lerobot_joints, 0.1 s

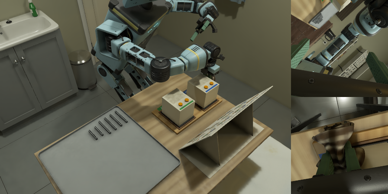R joints 117 20 -88 84 -94 91 -5, 556 -73 75, 1 0 -100, 94 -35 1, 19. L joints 87 59 -51 124 -46 45 -107, 417 91 255, -4 -98 -20, 55 -19 81, 110. Torso joints 367. Base. Camera 840 -1192 1029, -38 61 -69, 86 50 -4
{"right_j1.pos": 116.7, "right_j2.pos": 19.9, "right_j3.pos": -87.8, "right_j4.pos": 84.3, "right_j5.pos": -93.6, "right_j6.pos": 90.5, "right_j7.pos": -5.3, "right_grip.pos": 18, "left_j1.pos": 87.2, "left_j2.pos": 59.4, "left_j3.pos": -50.8, "left_j4.pos": 123.6, "left_j5.pos": -45.7, "left_j6.pos": 44.8, "left_j7.pos": -106.7, "left_grip.pos": 100, "t1.pos": 366.8, "forward.pos": 0.0, "left.pos": 0.0, "turn_left.pos": 0.0}

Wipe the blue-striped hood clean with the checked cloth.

{"right_j1.pos": 117.0, "right_j2.pos": 19.4, "right_j3.pos": -87.5, "right_j4.pos": 81.5, "right_j5.pos": -93.1, "right_j6.pos": 91.1, "right_j7.pos": -7.0, "right_grip.pos": 10, "left_j1.pos": 87.3, "left_j2.pos": 59.3, "left_j3.pos": -50.9, "left_j4.pos": 123.5, "left_j5.pos": -45.8, "left_j6.pos": 44.9, "left_j7.pos": -106.6, "left_grip.pos": 100, "t1.pos": 366.8, "forward.pos": 0.0, "left.pos": 0.1, "turn_left.pos": 0.0}
